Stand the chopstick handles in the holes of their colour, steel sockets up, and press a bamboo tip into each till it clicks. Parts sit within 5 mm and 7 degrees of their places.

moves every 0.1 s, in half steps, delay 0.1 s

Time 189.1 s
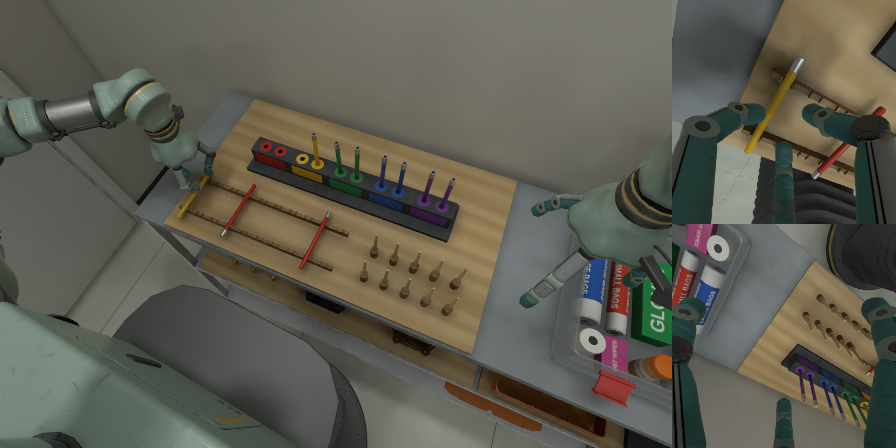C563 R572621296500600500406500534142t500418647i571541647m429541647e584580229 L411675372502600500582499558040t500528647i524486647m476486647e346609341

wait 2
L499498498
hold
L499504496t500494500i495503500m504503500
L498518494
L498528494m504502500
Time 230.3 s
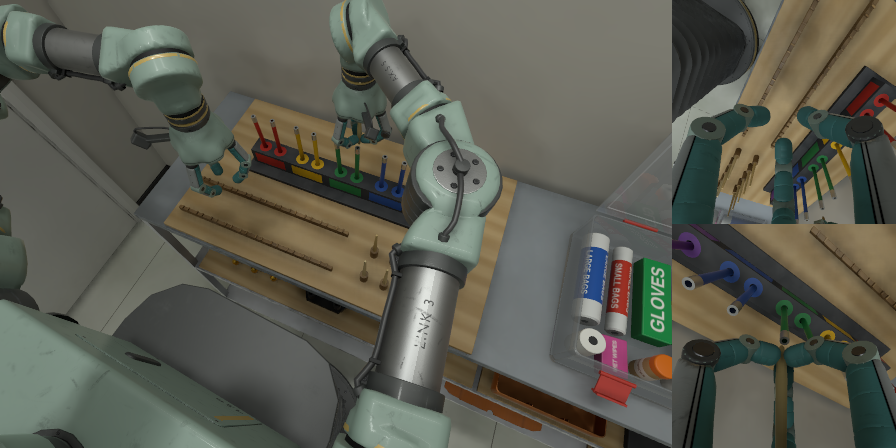C563 R504644371500600500406500533004t500488632i508504631m492504631e526590304 L443637345500600500442500582030t500523646i520488647m480488647e373576353

hold
hold
R499504496503500501500
R497508497503500503500
R497512497
R497514497503500501500
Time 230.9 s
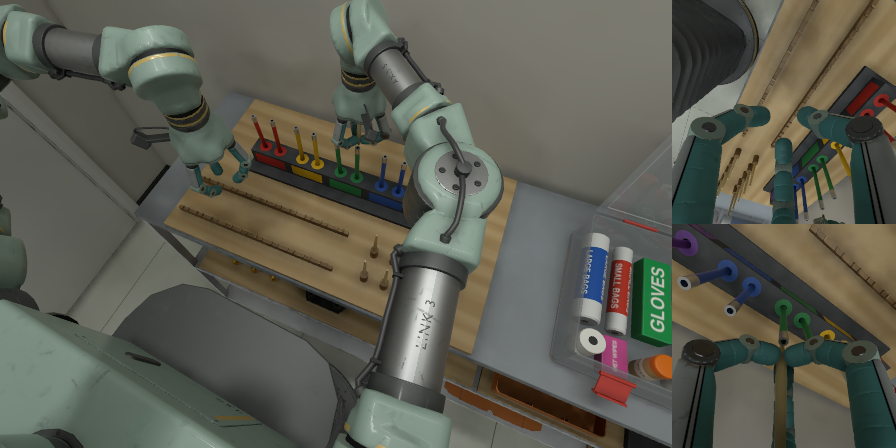C563 R504646371499600501406499533004t500488632i508504631m492504631e526591304 L443637345500600500442500582030t500523646i520488647m480488647e373576353

R499514496
R499514496
R500512494
R502512493
R502508493
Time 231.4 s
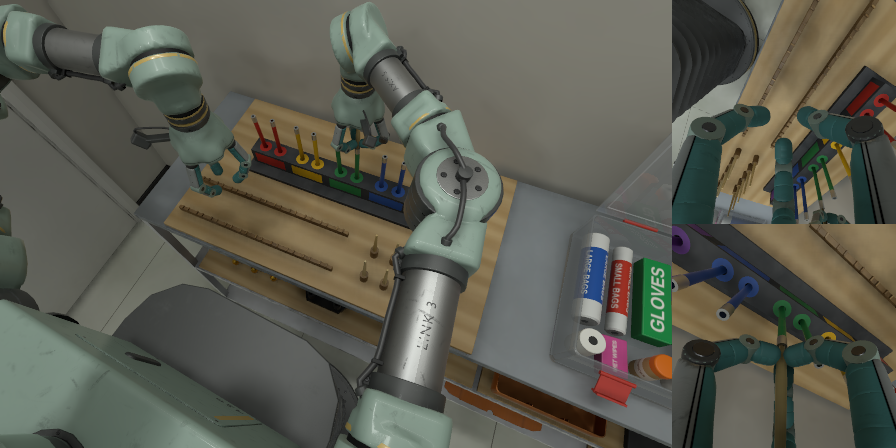C563 R503648371499600502406498533004t500488632i508504631m492504631e527593303 L443637345500600500442500582030t500523646i520488647m480488647e373576353

hold
hold
hold
R501514497
R501524496
R501532496
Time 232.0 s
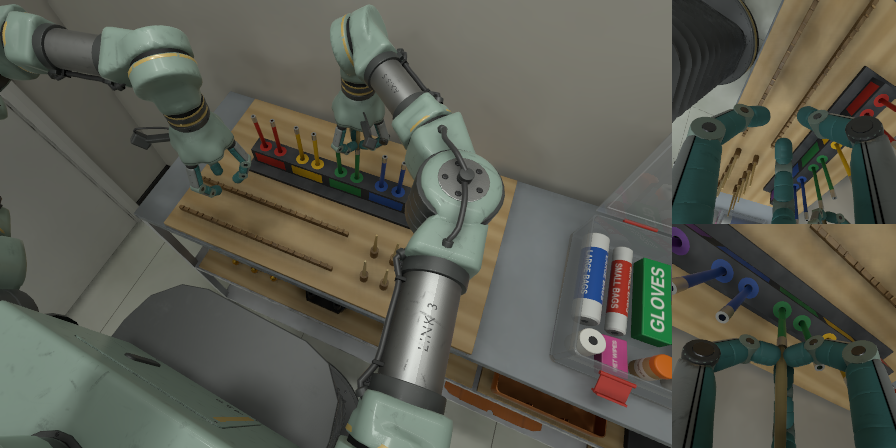C563 R503649371499600502406498533004t500488631i508504631m492504631e528593303 L443637345500600500442500582030t500523646i520488647m480488647e373576353

R501534496
R502534495
Rt500504498i495498496m505497496
R503514497
R503500497
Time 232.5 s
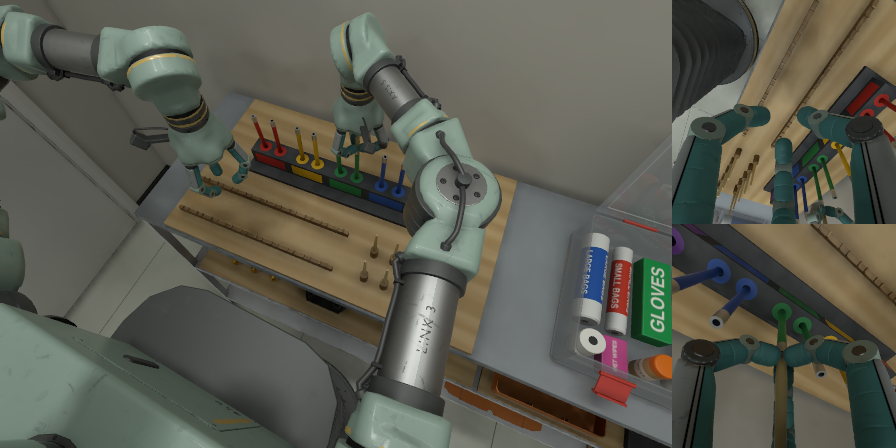C563 R503652371499600502406498533004t500488631i508504631m492504631e527595303 L443636344500600500442500582030t500523646i520488647m480488647e373577353

R501490497
R501482496
hold
R500486494
R500496494
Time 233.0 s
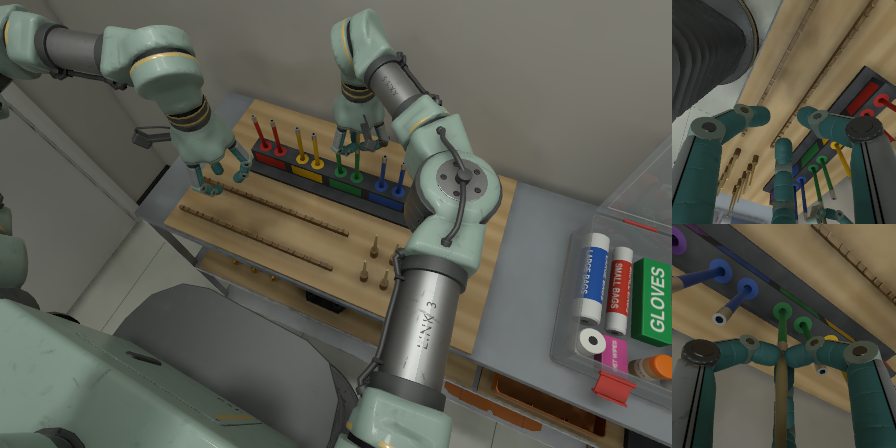C563 R504650372499600501406499533004t500488631i508505631m492505631e527594303 L443637345500600500442500582030t500523646i520488647m480488647e373577353

R501506496
hold
R501506497
hold
hold
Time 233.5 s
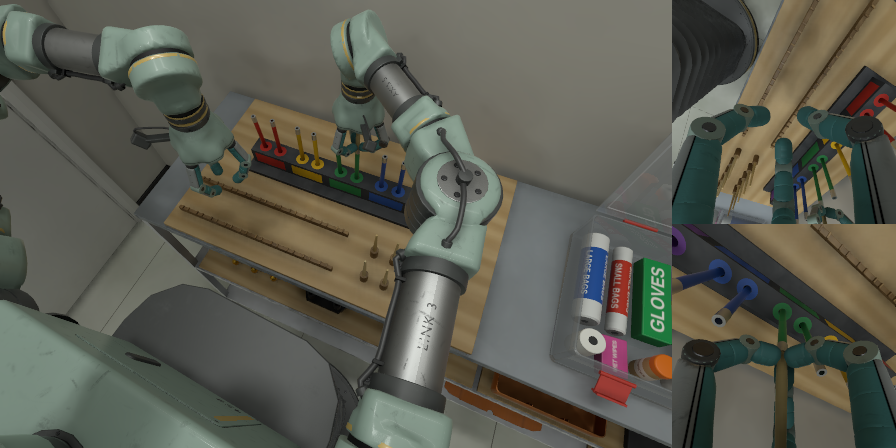C563 R504651371499600502406498533004t500488631i508505631m492505631e527594303 L443637345500600500442500582030t500523646i520488647m480488647e373576353

hold
R501496496t500502499i498498498m503498498
R501490496t500500499i499500500m501500500
R501470496t500498500i501501500m499501500
R501442496t500497500i502501500m497501500
R501402496t500496500i504502500m496502500
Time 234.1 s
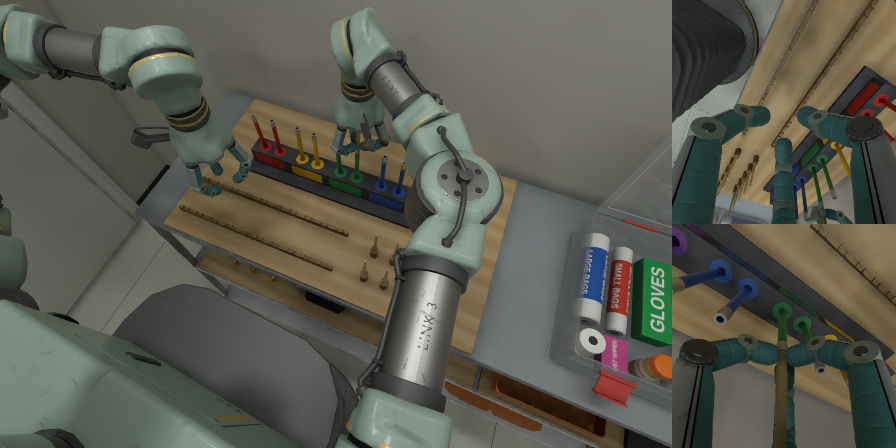C563 R504649371499600501406498533007t500486631i509506631m491506632e527594303 L443637345500600500442500582030t500523646i520488647m480488647e373576353

R502368493t500492500i508505500m492504500
R510346486t500493501i509505501m491505501
R520346472t500495501i508504501
R543384444500496500500
R567430414500492500500
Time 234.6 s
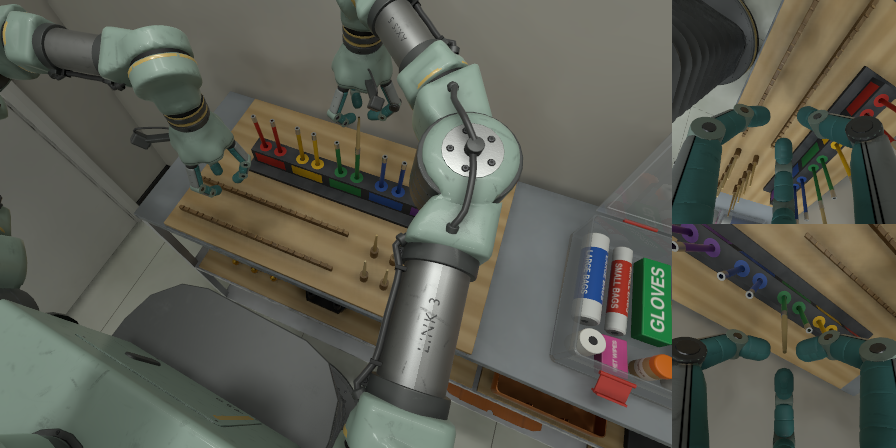C563 R505624370499600502406499533027t500478632i518511632m482511632e526578302 L443637345500600500442500582030t500523646i520488647m480488647e373576353

R588478390500484500500t500499500m499501500e637498427
R599508375498476501500
R604532369498472501500
R604546369497470499500
R602558370497470499500
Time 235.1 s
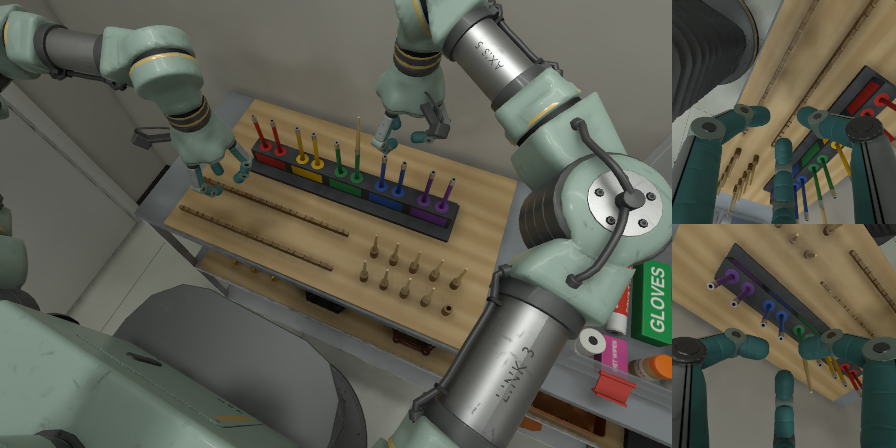C563 R523622349499600502402499521029t500477632i520511632m481512632e551575287 L443637345500600500442500582030t500523646i520488647m480488647e373577353

R599568373497470499500
R596580376497470499500
R593592381497470499500
R588604390497472499500
R580616399498476501500
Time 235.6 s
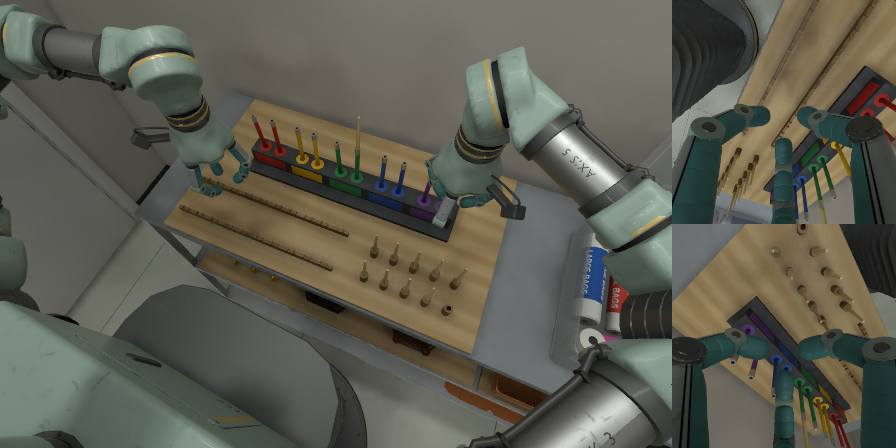C563 R542637325500600501400500500029t500477632i520511632m480512632e573584264 L443637344500600500442500582030t500523646i520488647m480488647e373577353

R565620415500482500500
R548618434
R529600457
R516578475
R506550487
